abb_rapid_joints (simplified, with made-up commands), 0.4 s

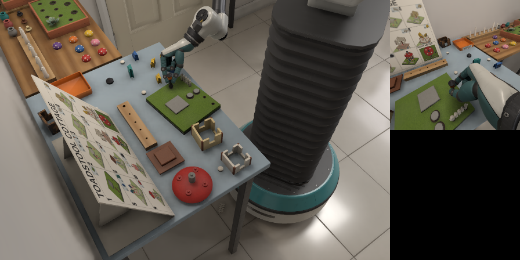R joints -46 43 119 -30 -46 144, 310 -403 855, 64 21 -74, 31 -95 -1, 0, tips 15 38 124, 16 57 126, 7 44 66, -10 42 59, -21 41 53. Torso joints 382. Base. Camera 1009 54 1684, -53 -28 -80, -45 89 -2
MoveAbsJ [-45.6,42.6,119.0,-30.3,-46.1,144.0], v10, fine, tool0;
g_MoveTo 0.0;
Set_thumb [15.0,38.4,124.4];
Set_index [15.8,57.0,126.0];
Set_middle [6.5,44.0,65.8];
Set_ring [-10.1,42.0,58.7];
Set_little [-21.3,40.8,53.2];
Set_torso [381.9];
Set_base [0.0,0.0,0.0];

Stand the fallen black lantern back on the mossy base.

MoveAbsJ [-44.2,39.7,116.9,-31.1,-44.1,142.1], v30, fine, tool0;
Set_thumb [16.1,45.8,122.0];
Set_index [16.9,49.4,123.4];
Set_middle [6.5,44.0,65.3];
Set_ring [-10.3,42.2,58.2];
Set_little [-20.9,40.9,52.6];
